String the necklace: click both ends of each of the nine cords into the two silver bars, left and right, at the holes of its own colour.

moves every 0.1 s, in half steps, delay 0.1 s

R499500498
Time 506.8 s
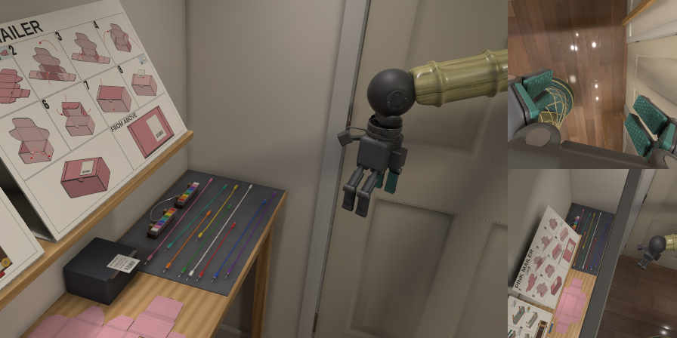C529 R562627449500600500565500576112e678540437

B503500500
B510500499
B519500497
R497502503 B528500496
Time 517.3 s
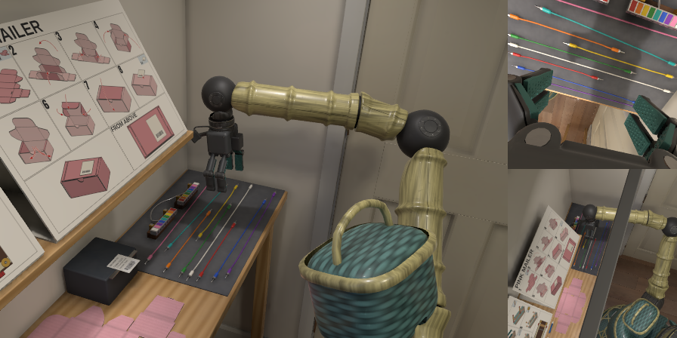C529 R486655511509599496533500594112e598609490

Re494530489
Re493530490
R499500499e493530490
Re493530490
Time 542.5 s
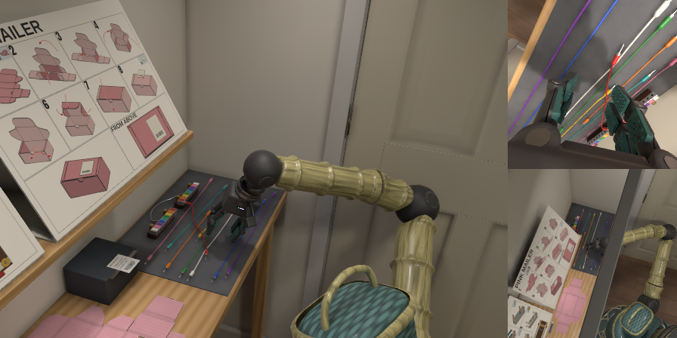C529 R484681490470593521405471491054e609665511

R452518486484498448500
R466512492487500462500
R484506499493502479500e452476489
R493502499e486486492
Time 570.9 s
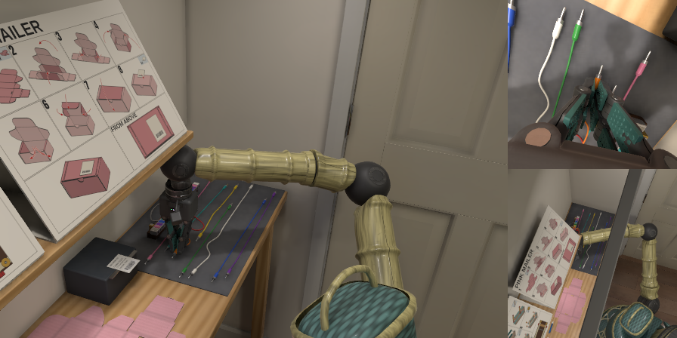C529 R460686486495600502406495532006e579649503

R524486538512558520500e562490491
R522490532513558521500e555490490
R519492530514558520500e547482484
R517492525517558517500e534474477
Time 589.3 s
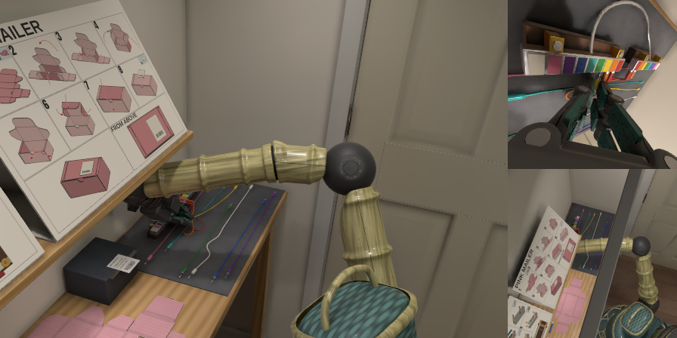C529 R458682505541574553523436573007e552619467

R499500499500500503506
hold
hold
hold
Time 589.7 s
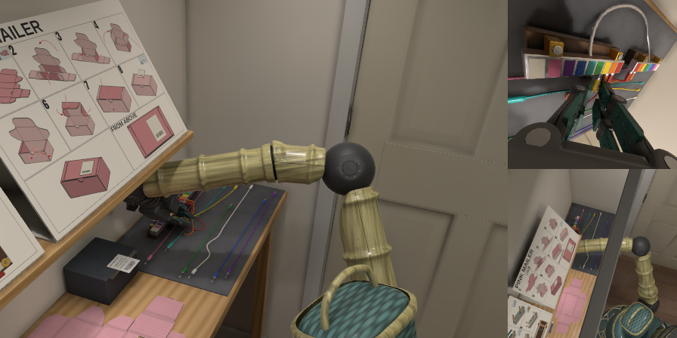C529 R457683505540575553524436573013e552619467

R504498499
R518500496
R528500491
R523498491
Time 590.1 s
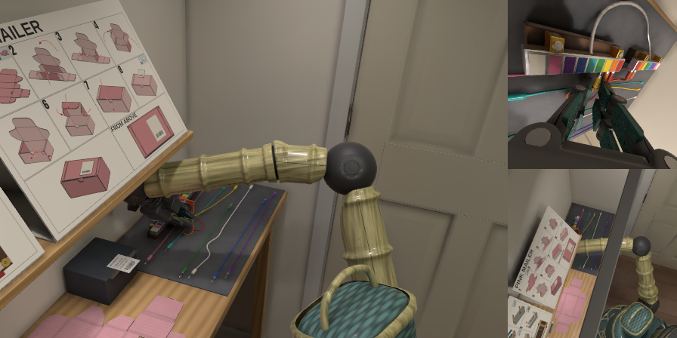C529 R460683505540575553524436573013e556618466

R508500497
hold
R500500500500500500487
hold
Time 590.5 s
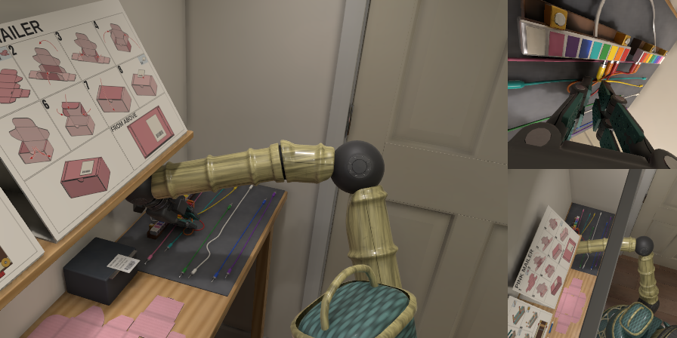C529 R462683504540575553524436573013e557617466

hold
hold
hold
R493500501
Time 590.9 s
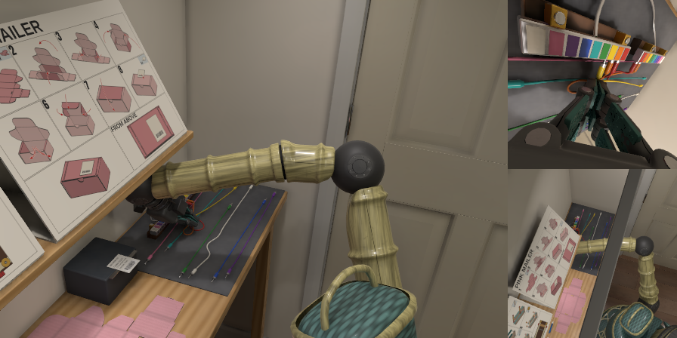C529 R462683504540575553524436573001e557617466

R489500503e487508504
R486500503e487508504
R484500504e487504502
R482500504e486502500
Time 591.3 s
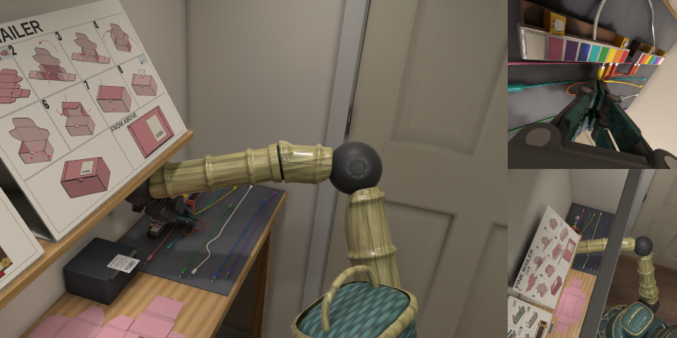C529 R461682504540575553524436573001e555618467

R482502507e487504502
R486500506
hold
hold
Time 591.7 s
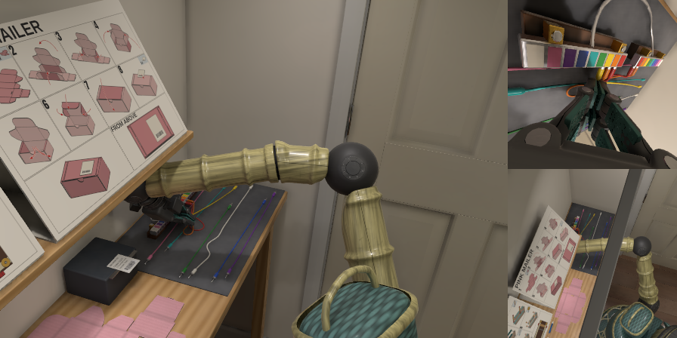C529 R460682505541575552524436573001e554619467

hold
hold
R493502501
R497502500503496503515
R499500501501498501500
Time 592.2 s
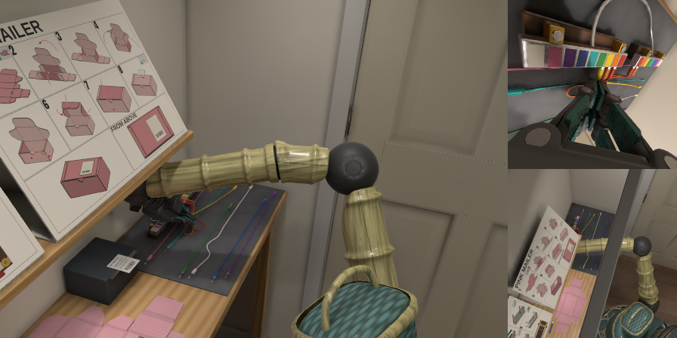C529 R460682505541575553524436573001e554619467

hold
hold
R500498497
R500490494
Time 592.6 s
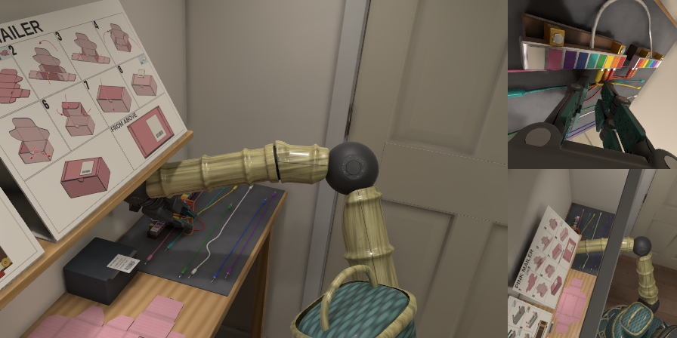C529 R459682505540575553524436573021e554618466

R500478489500500500533
R501470484
R503472486e507494493
R503484491
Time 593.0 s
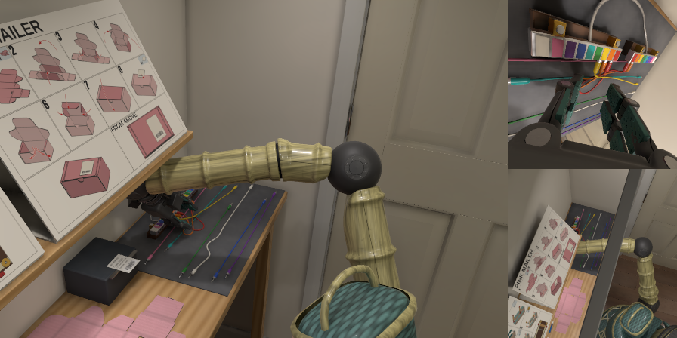C529 R460677502540575553524436573054e555617464

hold
hold
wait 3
R523498494500504500500
R549496492500512500500
